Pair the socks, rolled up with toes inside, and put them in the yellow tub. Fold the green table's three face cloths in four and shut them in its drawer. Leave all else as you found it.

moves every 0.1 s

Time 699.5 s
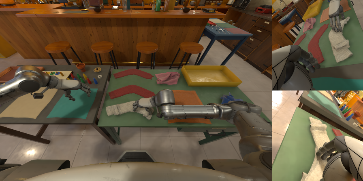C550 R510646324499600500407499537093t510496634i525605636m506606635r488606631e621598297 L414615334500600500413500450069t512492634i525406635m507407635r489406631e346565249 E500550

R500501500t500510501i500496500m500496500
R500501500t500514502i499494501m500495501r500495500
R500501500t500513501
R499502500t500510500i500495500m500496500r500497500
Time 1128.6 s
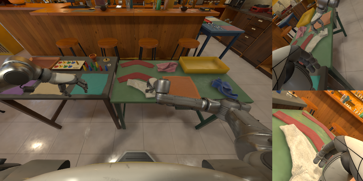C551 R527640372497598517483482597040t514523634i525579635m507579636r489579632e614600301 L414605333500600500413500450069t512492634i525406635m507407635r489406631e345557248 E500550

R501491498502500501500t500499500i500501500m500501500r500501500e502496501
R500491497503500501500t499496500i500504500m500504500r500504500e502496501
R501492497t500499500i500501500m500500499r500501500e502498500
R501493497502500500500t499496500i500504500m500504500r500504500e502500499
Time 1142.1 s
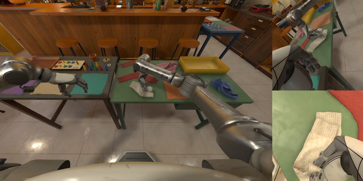C551 R518643373535566433469575558004t516537636i525557637m506558636r489552631e570587328 L414605333500600500413500450069t512492634i525406635m507407635r489406631e345557248 E500550

R499507505492497496500t503523492
R499505503495498497500t503523492
R500502501497498498500t503523492
R501500499t503523492
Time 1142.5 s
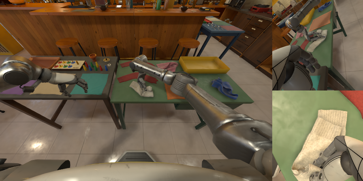C551 R518645374541557429471582549004t516537636i525557637m506558636r489552631e560584330 L414605333500600500413500450069t512492634i525406635m507407635r489406631e345556248 E500550

Rt503523492
Rt503523492
Rt503523492
Rt503523492
Rt503523492
Rt503523492
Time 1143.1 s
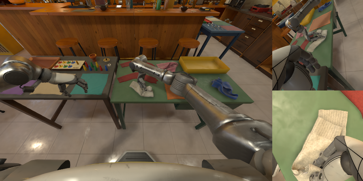C551 R518645374541557429470582549004t516537636i525557637m506558636r489552631e560584330 L414605333500600500413500450069t512492634i525406635m507407635r489406631e345557248 E500550

Rt503523492
R500498499t503523492
R499497499501498500500t503523492
R497496499501496500500t503523492
R496496498500495500500t503523492
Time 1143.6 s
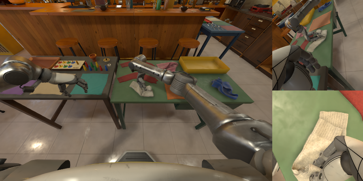C551 R517644375544558431469582548004t516537636i525557637m506558636r489552631e559584330 L414605333500600500413500450069t512492634i525406635m507407635r489406631e345557248 E500550

R495496498500495500500t503523492
R495496498501494500500t503523492
R494497499501493500500t503523492
R494498499500493500500t503523492
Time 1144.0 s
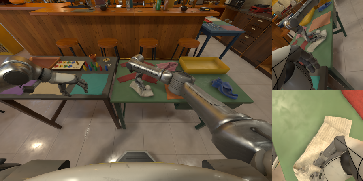C551 R514644375550558436465581546004t516537636i525557637m506558636r489552631e557583330 L414605333500600500413500450069t512492634i525406635m507407635r489406631e345557248 E500550

R493500499500494500500t503523492e487493502
R494501499500494500500t503523492e488492502
R496501499500495500500t503523492e489492502
R496501499500496500500t503523492e490494501
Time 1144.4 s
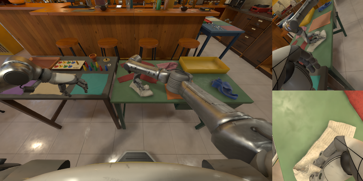C551 R512644375555558439462582543004t516537636i525557637m506558636r489552631e553581331 L414605333500600500413500450069t512492634i525406635m507407635r489406631e345557248 E500550

R497501499500496500500t503523492
R498501499t503523492
Rt503523492
Rt503523492
Rt503523492
Rt503523492
